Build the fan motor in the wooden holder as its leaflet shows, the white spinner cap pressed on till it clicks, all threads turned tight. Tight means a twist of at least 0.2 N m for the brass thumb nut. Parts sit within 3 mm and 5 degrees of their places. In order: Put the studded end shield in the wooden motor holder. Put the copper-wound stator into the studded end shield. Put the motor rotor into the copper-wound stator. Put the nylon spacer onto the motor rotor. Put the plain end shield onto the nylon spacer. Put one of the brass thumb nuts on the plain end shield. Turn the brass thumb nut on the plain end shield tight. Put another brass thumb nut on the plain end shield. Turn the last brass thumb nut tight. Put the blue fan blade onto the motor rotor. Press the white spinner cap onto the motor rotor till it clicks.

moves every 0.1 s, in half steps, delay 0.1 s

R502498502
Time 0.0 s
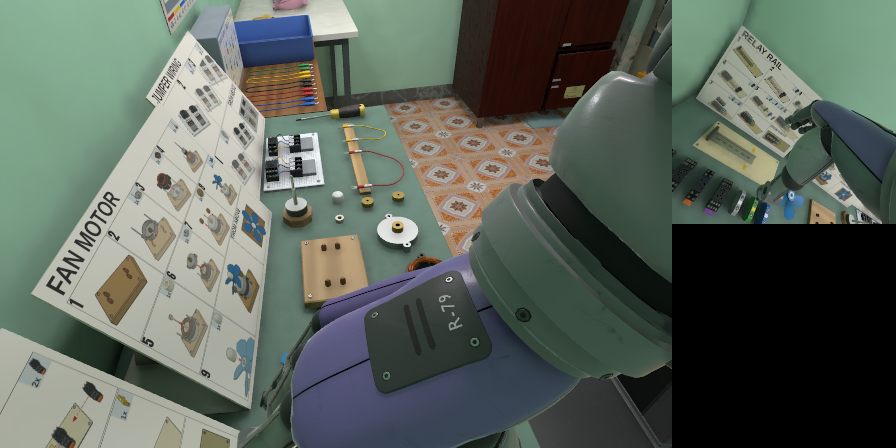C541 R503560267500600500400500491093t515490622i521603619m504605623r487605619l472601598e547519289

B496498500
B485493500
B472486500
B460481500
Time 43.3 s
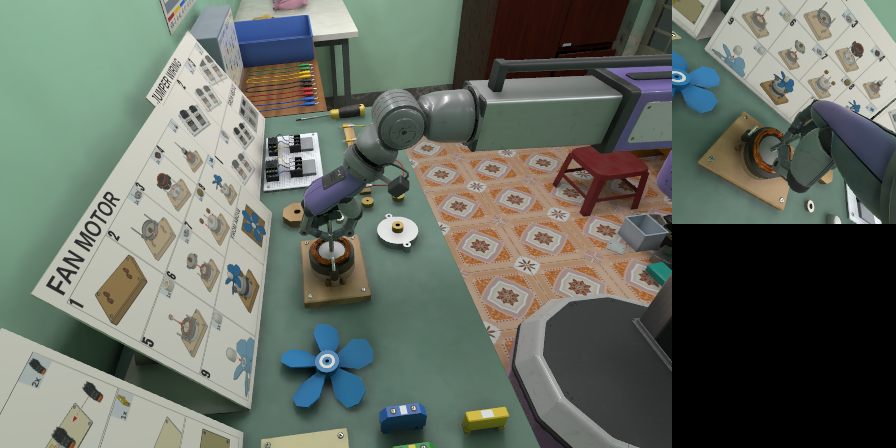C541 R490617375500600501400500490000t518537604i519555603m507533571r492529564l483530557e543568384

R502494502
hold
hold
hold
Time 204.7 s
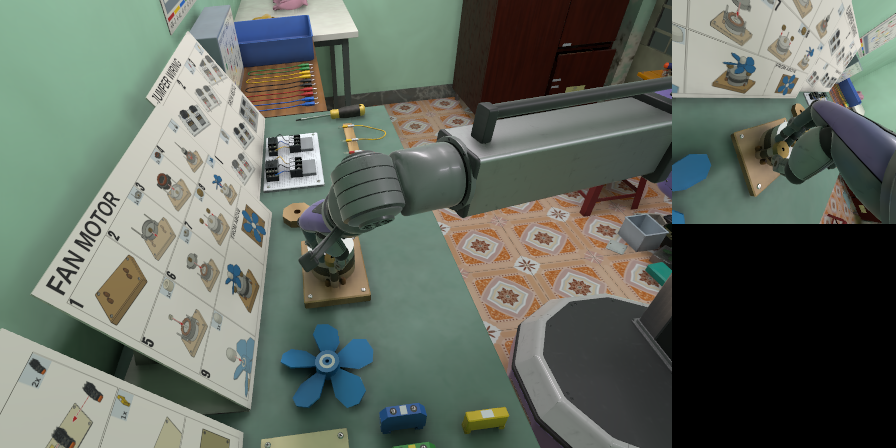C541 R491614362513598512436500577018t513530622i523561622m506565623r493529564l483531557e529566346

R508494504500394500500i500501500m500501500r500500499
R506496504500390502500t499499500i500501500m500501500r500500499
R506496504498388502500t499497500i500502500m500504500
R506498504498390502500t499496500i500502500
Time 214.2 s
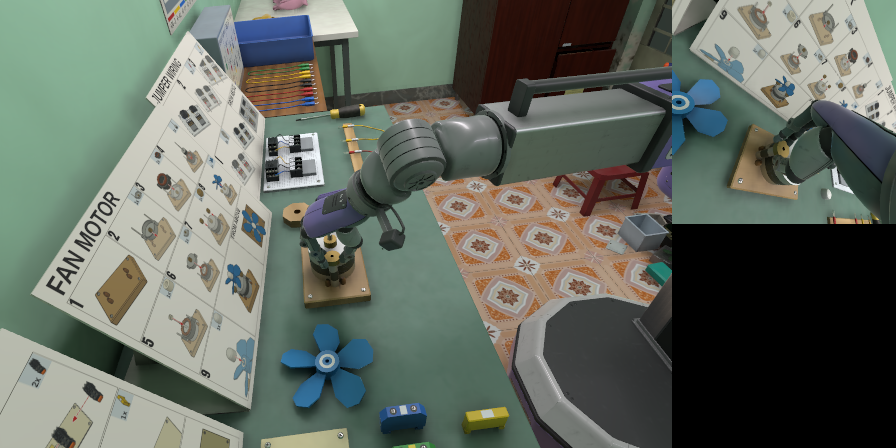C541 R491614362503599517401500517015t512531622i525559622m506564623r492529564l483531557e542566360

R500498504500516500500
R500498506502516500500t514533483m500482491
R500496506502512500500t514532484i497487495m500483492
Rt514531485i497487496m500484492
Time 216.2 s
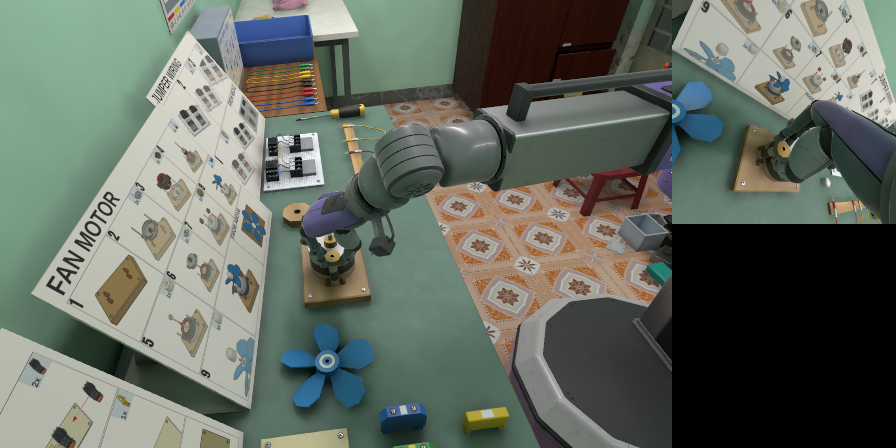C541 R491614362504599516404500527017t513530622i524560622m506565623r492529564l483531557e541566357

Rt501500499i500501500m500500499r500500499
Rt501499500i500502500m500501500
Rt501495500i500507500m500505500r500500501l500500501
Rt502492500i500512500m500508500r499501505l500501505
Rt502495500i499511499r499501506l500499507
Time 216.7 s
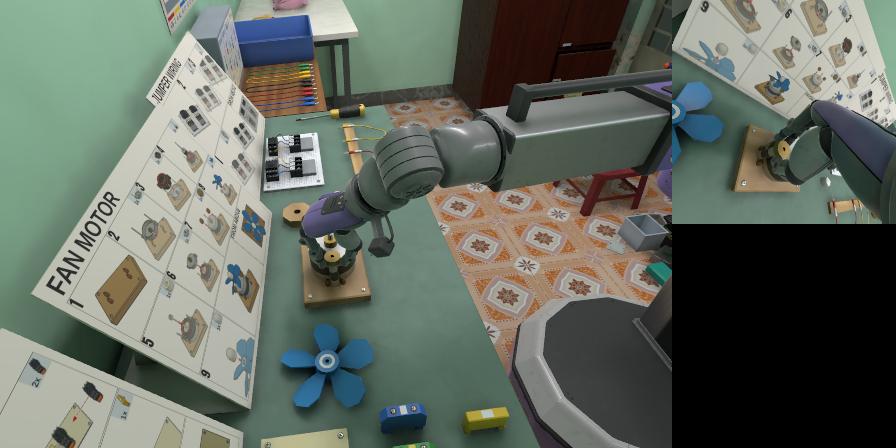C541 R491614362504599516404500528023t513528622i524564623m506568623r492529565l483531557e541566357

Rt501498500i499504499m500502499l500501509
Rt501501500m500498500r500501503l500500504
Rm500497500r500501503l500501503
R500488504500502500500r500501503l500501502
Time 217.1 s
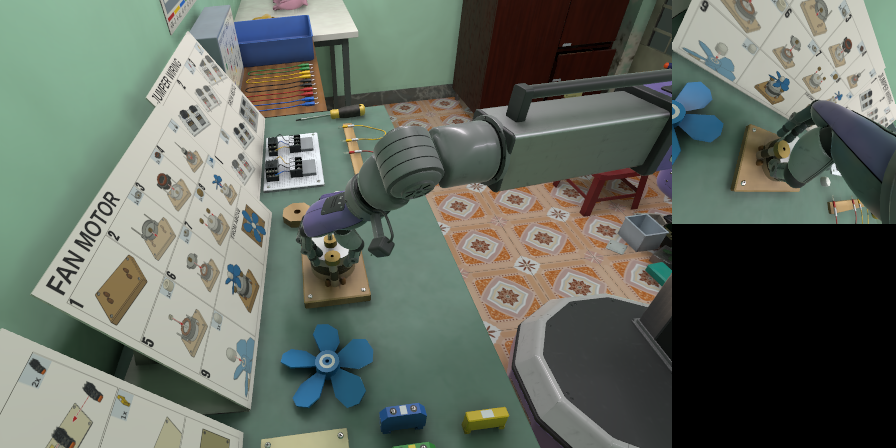C541 R491614362504599516404500528035t515523622i523572622m506573623r492530572l482531564e541566357

R500472504t500499500i500501500m500501500
R500448504500502500500t500495500i500504500m500504500r500501503l500501502
R502426504l500501502
R502430486498496500500r500500503l500501504
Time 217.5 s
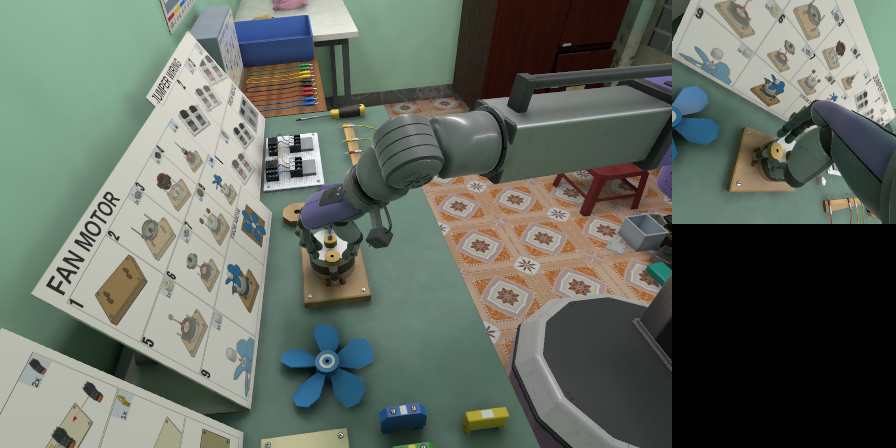C541 R491609362505599517404500529036t515522622i523573623m506573623r492531575l482532566e541561357

R499458460494486500500t500499500
R497492436490478500500l500500503
R494522420488474500500
R494538414486472502500
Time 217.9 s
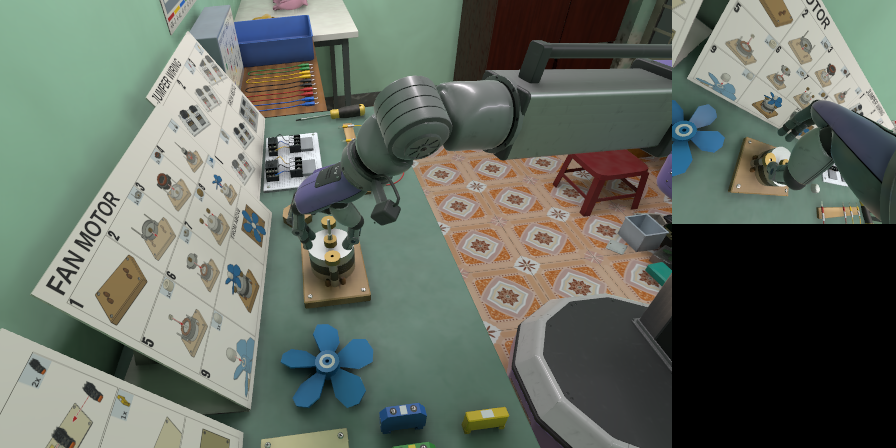C541 R491600355503599513402501521042t515519622i523576622m506576623r492531578l482532570e541553354

R494544412486470502500
R496546414486472502500
R496550418486474502500
R497554440488480502500
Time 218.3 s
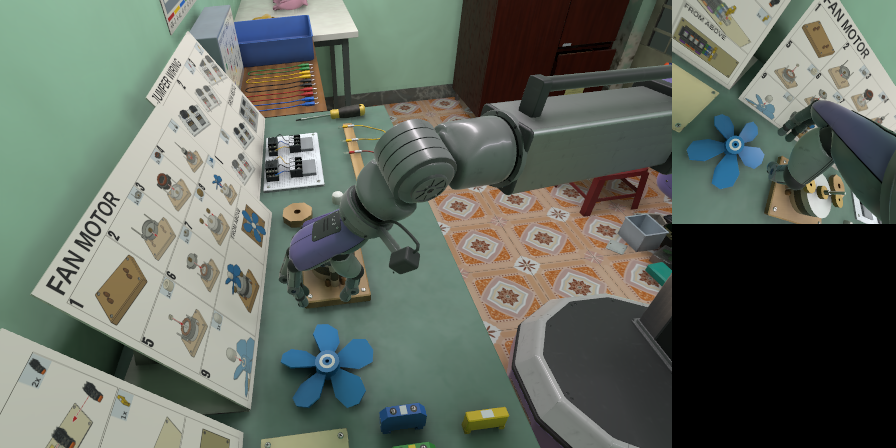C541 R489609336501600505400501501042t515519622i523576622m506576623r492531578l482532571e540561346

R499562466492488500500
R500558488496494500500
R502546498
R502526502
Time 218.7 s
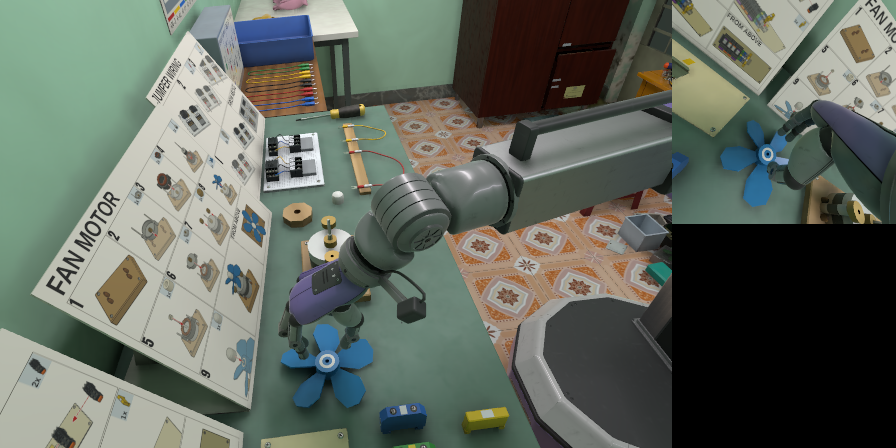C541 R488621327500600500400500491042t515519622i523576622m506576623r492531578l482532571e539571343

hold
hold
hold
hold
hold
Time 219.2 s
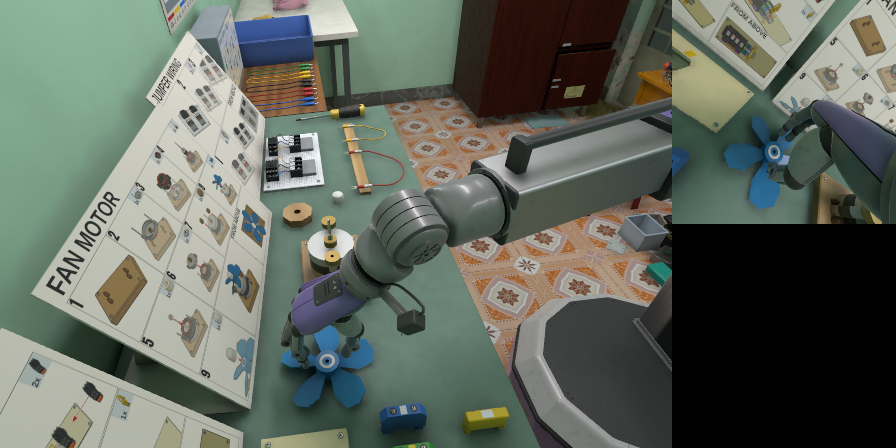C541 R488625327500600500400500490042t515519622i523576622m506576623r492531578l482532571e539575343

R502496504
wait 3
R500498502
R502502502
R504504502
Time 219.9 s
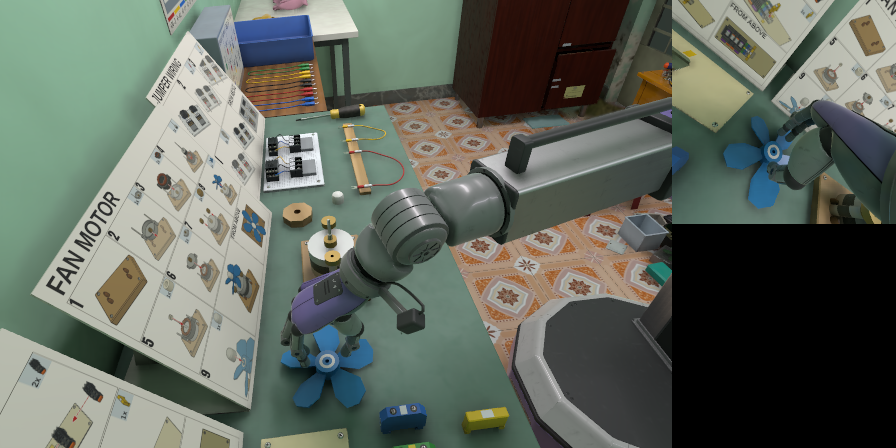C541 R488625327500600500400500490042t515519622i523576622m506576623r492531578l482532571e539575343

R504506502
R502506502
R502508502
R502508502t500502500i500499500m500498500
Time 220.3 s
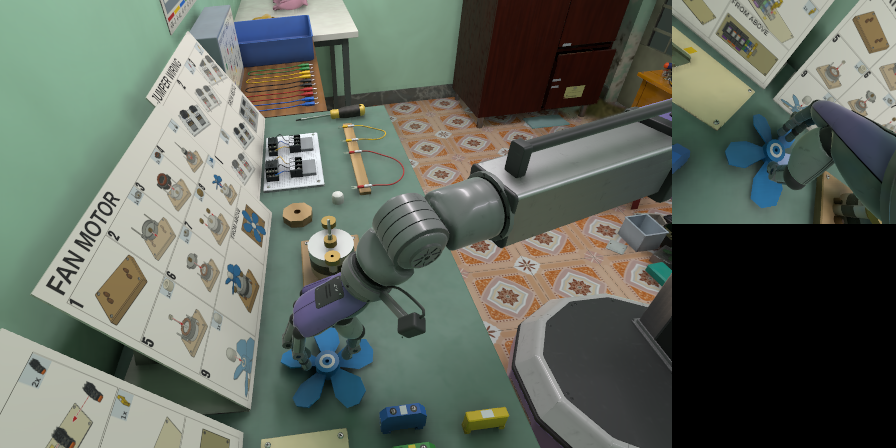C541 R489626327500600500400500490042t515519622i523576622m506576623r492531578l482532571e539576343

R502508502i500500501m500499500
R500506502t501507499i500498500m500497499r500499497l501500498
Rt500501500i501500500m500499500r500500499l501500500
R502500502i500498500
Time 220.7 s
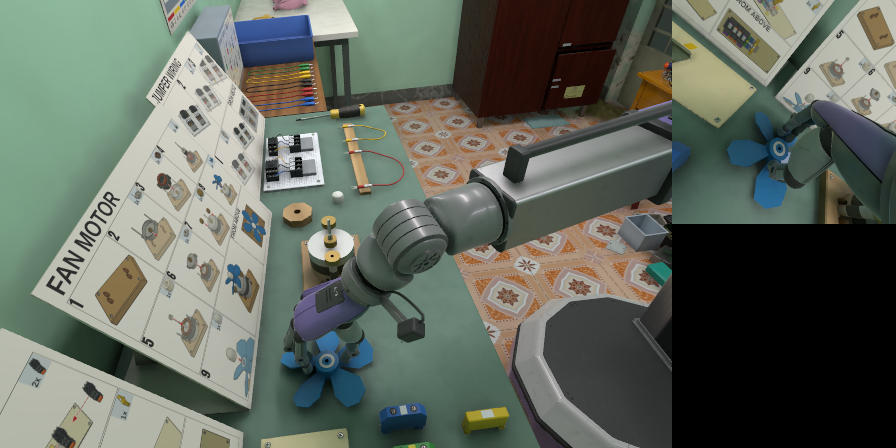C541 R489628327500600500400500490036t515523621i523575623m506574623r492531577l482532570e539578343

Rt500503500i500497500m500498500r500500499l501500500
R502498502t500507499i499495500m500496499r500499496l501499496
Rt500508498i500495499
Rt500507498i500496499m500496499r500499496l502499496
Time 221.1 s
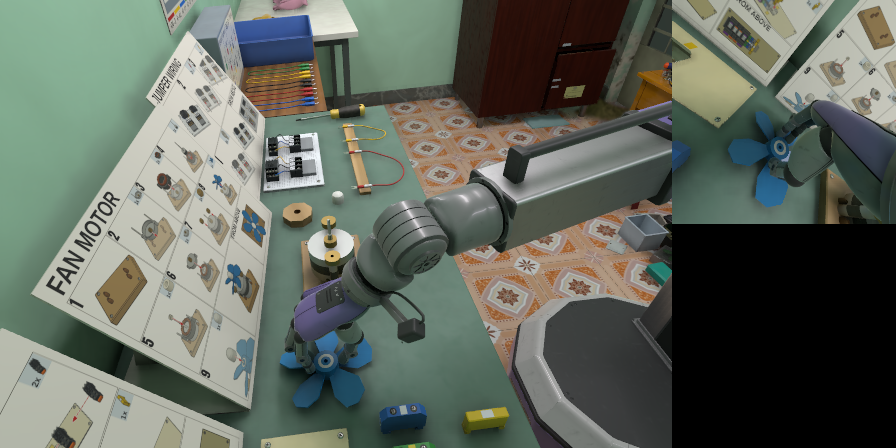C541 R489629327500600500400500491030t515526621i523571623m506571622r492531576l483531568e539578343

Rt500502500i500497500m500498500r500499496l501499496
Rr500499496l501500497
Rt501502500r500499496
Rt501505499r500499496l500500498
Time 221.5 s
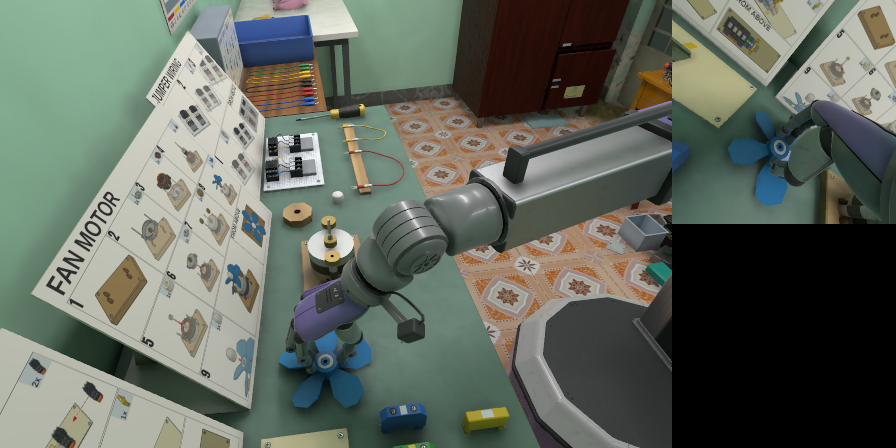C541 R489629327500600500400500490028t515526621i524570623m506569622r492530572l483531563e539578343

R502490502r500499496l500500498
R502478502t501506499i500496500m500497500r500499496
R502456502r500500497l501500499
R502432502i499494499m500496499r500500497
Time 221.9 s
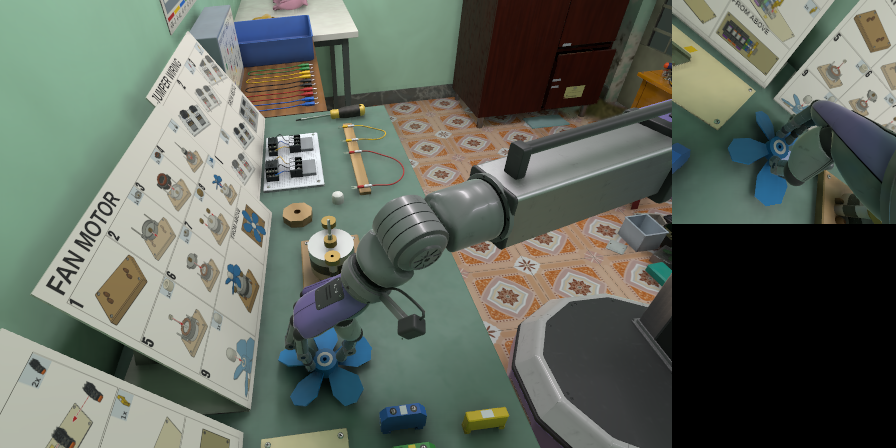C541 R489626327500600500400500490027t515527621i524570623m506569623r492529568l483531560e539577343

R502416514t500507499i499494499m500496499
R503410532t500508498l501501500
R503416556
R503428574500498500500
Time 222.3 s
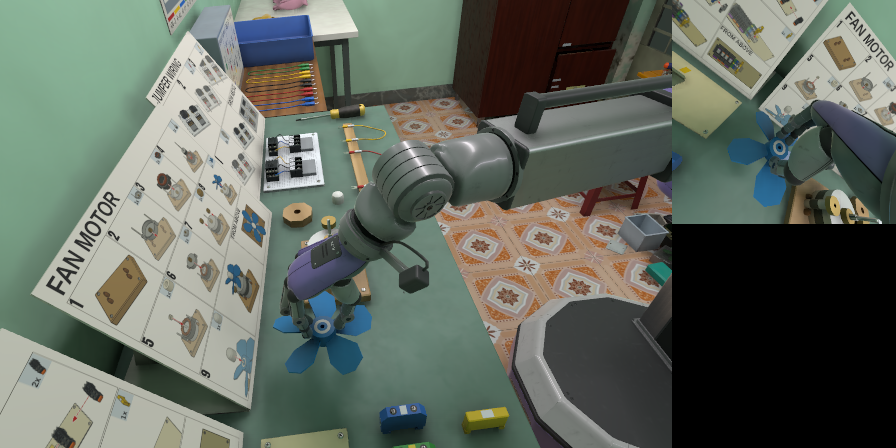C541 R489609331500600500400500490027t515527622i523569623m506568622r492529567l483531559e540564345

R506440590t501509498m500496499r499500498
R506446594500498500500t501508498m500497499
R506456598500498500500r499501498
R506468602
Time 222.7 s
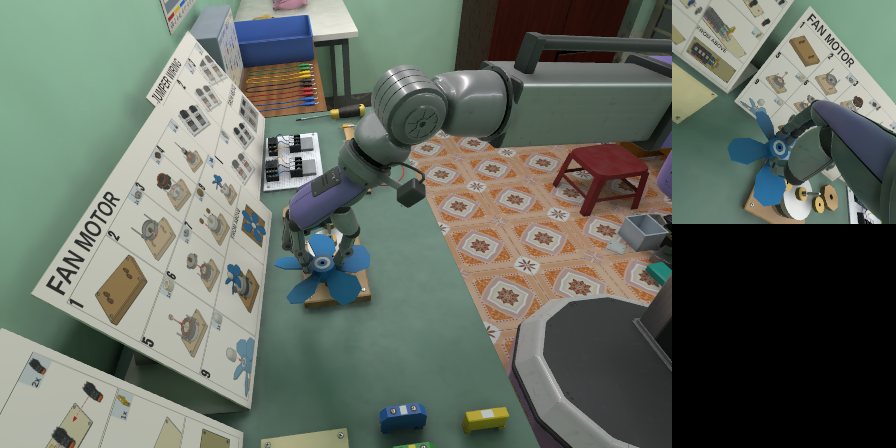C541 R490598349500600500401500489027t515527622i524569623m506568623r492529567l483531559e541553360

R506480602500498500500
R506490596t501510497i499494499m500496499r500500497l500500499
R504500578502498500500t501511497i499493499m500495499
R503508554502498500500r500500497
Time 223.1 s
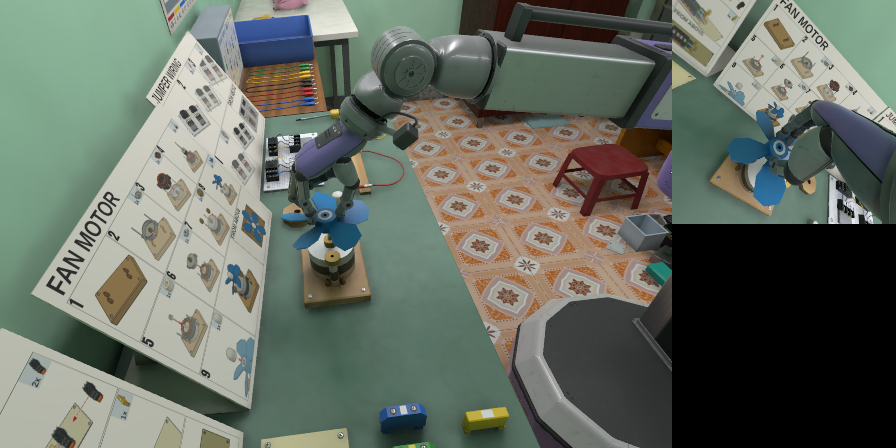C541 R490594369500600500401500488026t515527622i523569623m506568623r492529566l483531558e542549378

R503508530
Rt501508498i500495499m500497499
Rl501500501
hold
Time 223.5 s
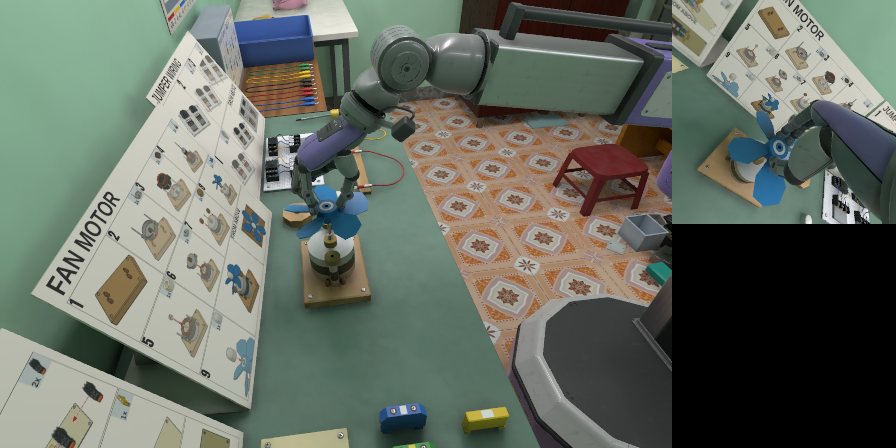C541 R491596374500600500401500487026t516527622i524569623m506568623r492529565l483531557e542550384

Rt500508498r500500499l501500502
hold
hold
R502498500
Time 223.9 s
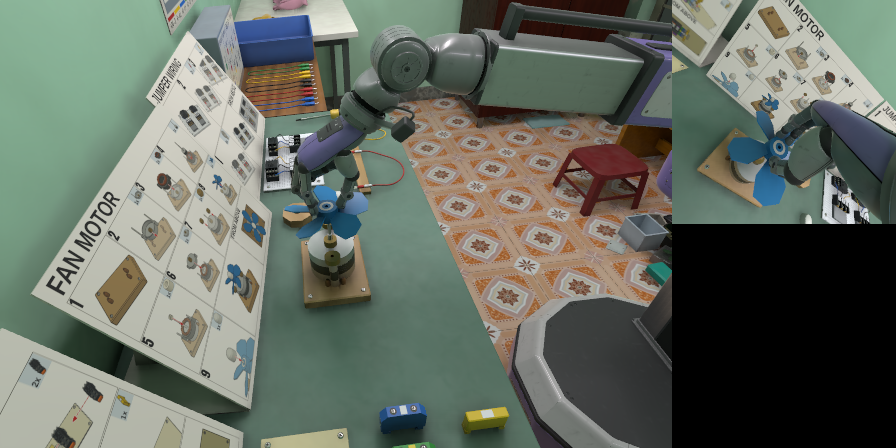C541 R491596374500600500401500487026t515527622i524569623m506568623r492529565l483531558e542550384

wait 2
R502498502
R502500504500498500500
R502500506500494500500
R502500506
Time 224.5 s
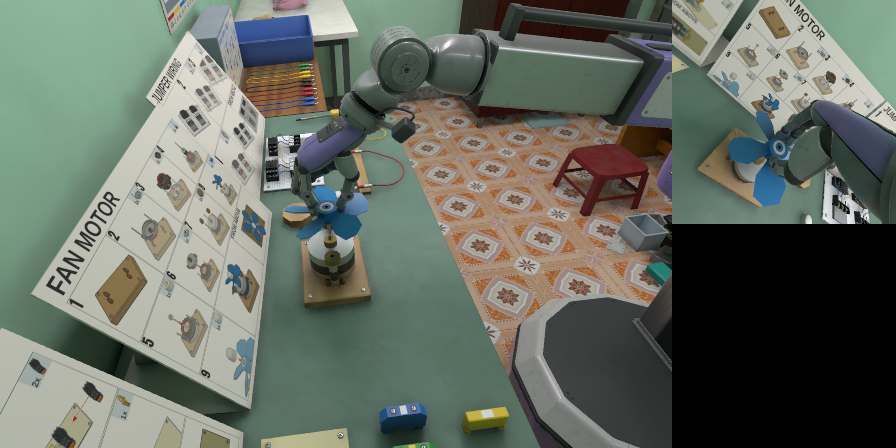C541 R491596374500600501401500486026t515527622i524569623m506568623r492529565l483531558e542551384

R502500504
R502504502
R502506502
R502508502
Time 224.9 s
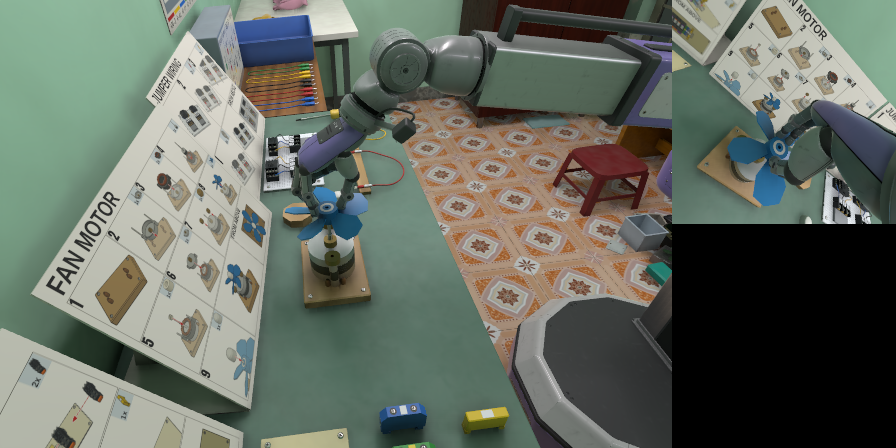C541 R491597375500600501401500484026t515527622i524569623m506568623r492529565l483531558e542551385

R502508500
R500510500
R500508502
R502508502
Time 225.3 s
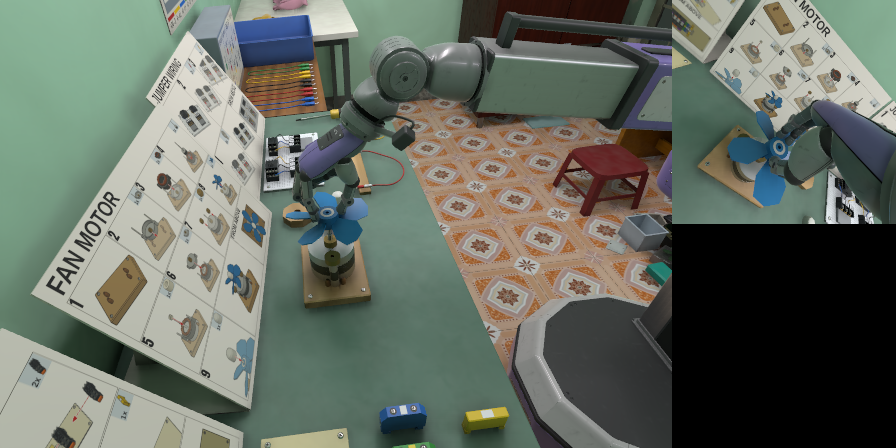C541 R491600374500600501401500484026t515527622i524569623m506568623r492529565l483531558e542553385

R502508502
R502510502
R502510502
R502510502
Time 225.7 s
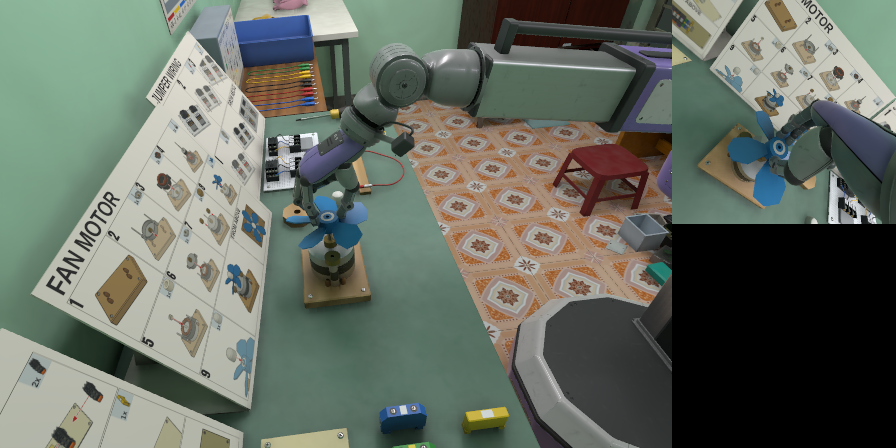C541 R491602375500600501401500484026t515527622i524569623m506568623r492529565l483531558e542555385

R502508500
R502508502
R502508502
R502508502
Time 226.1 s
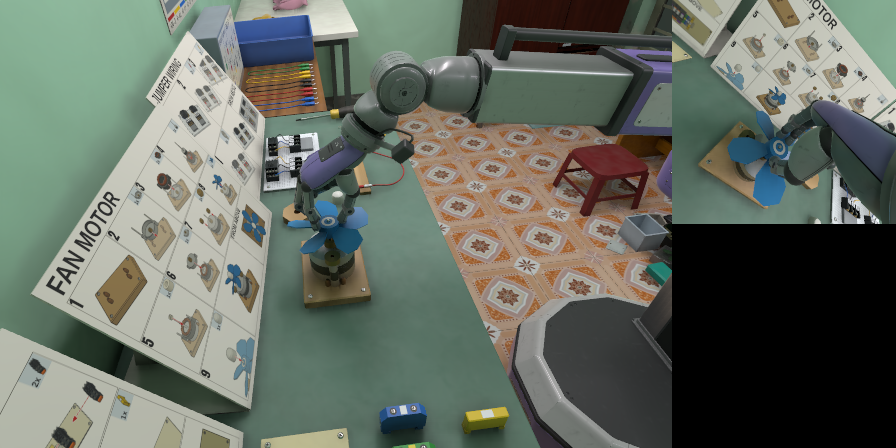C541 R491604375500600501401500484026t515527622i524569623m506568623r492529565l483531558e542557385

R502508500
R502506502
R502498502
Rt501509498i499494499m501496499l501500501
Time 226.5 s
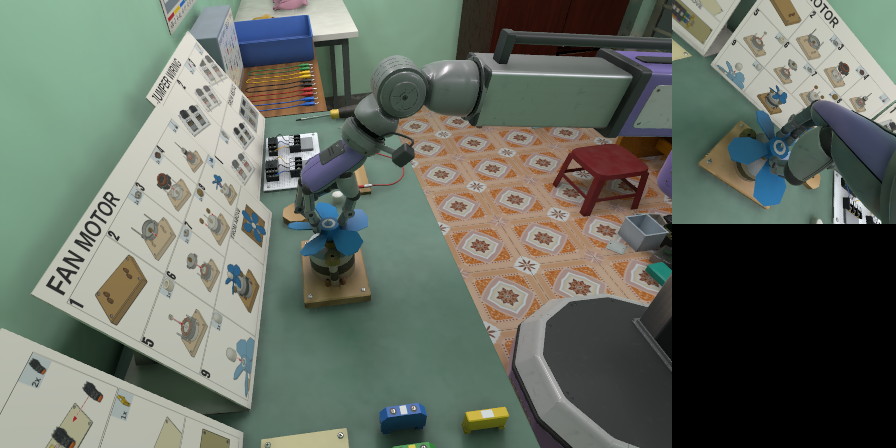C541 R491605375500600500401500484026t515527622i524569623m506568623r492529565l483531558e542559385

hold
Rl501500500
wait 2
Rt501506498i499496499m500497499
Rt500502500i500499500m500499500r500500499
Rt500499500i500501500m500501500r500500501l500500501
Rr500500501l500500501
Rt500499500i500501500m500501500r499500500l500500501
Rt500499500i500501500m500502500r500500499l501500500
Rt500496500i500504500m500504500
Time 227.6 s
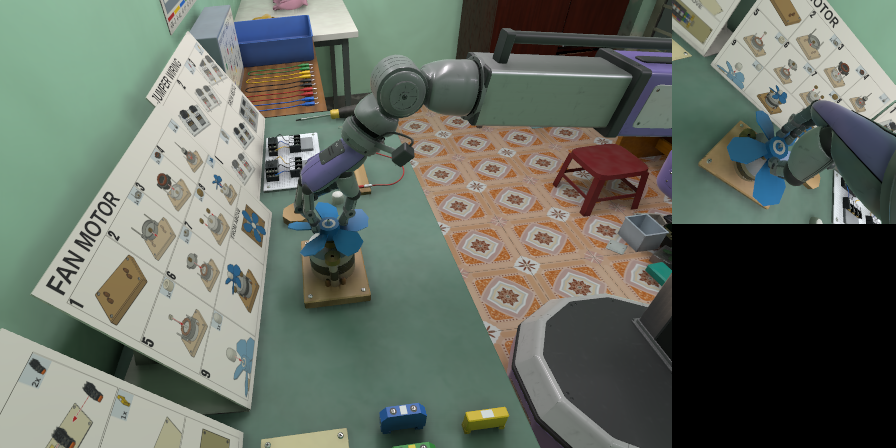C541 R491605375500600501401500484029t516525622i524571623m507569623r492529566l483531558e542558385

Rt500493500i500507500m500509500r500500503l500500504
Ri500505500m500509500r499501507
Rm500508500r499501505l499501509
Rt499499500r499500503l500501506
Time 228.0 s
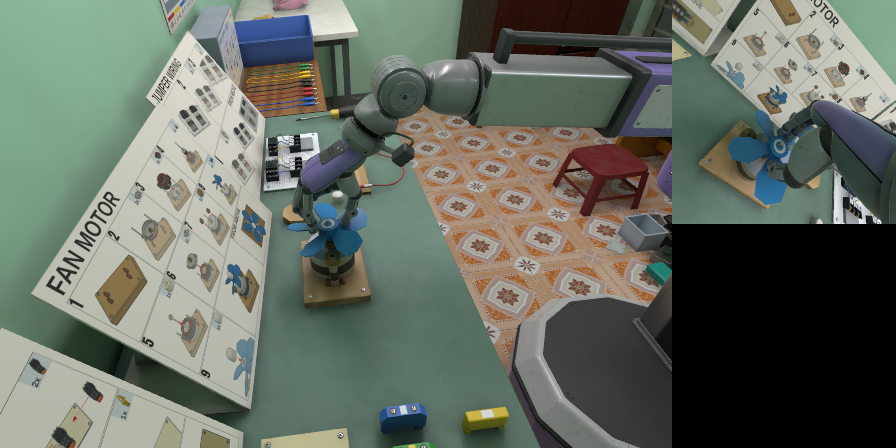C541 R491605375500600501401500484041t516520622i524576623m507576623r492529569l483531560e542558385

Rm499502500r500501503
R500494502t499501500i500499500m499500500r500502506l500501506
R500478502t500503500i499498500
R502462510t501507499i499495500m500497500r500500502l500500503
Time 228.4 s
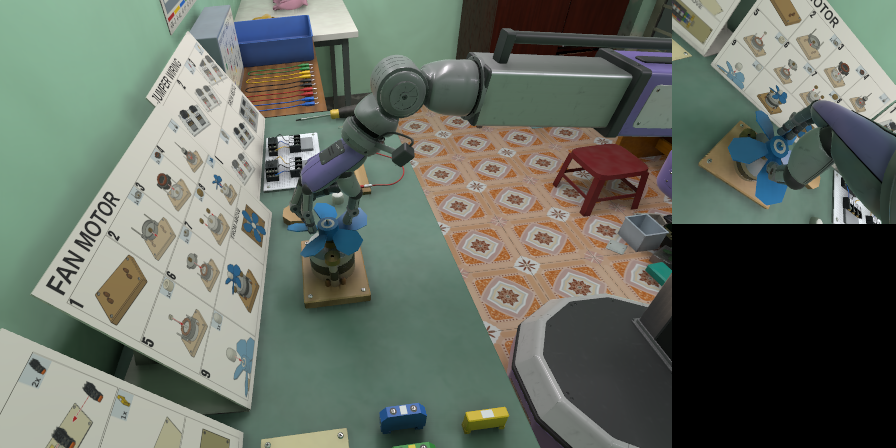C541 R491605375500600501401500484044t515519622i524576623m506579623r492530574l482532567e542558385

R505456536t501511497i499494499m500495499r500499496l501499497
R505462566500504500500t500499500i500501500m501498500r499500500l500500501
R506478592500508500500m500498501
R506498604500508500500l500501502
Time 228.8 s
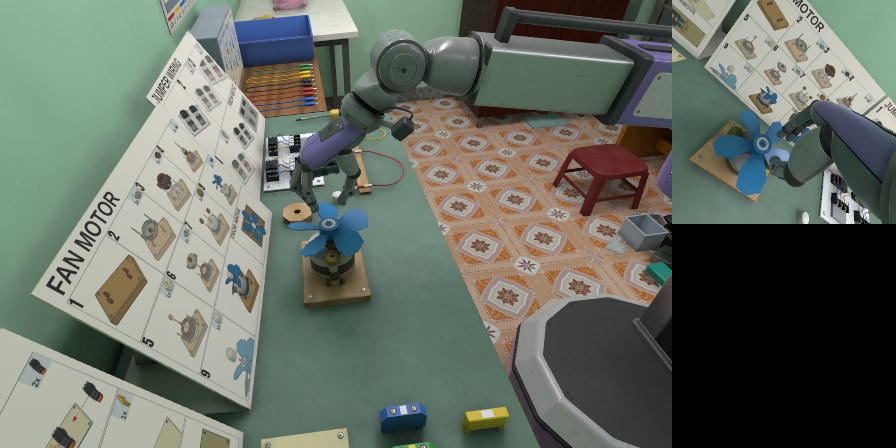C541 R491598381500600501401500485031t516527620i523571623m506576622r492531575l482531568e543552390

R506518606498508500500r500500501l501501501
R504530606500508500500
R504538602500508500500t500499500
R506546598502508500500
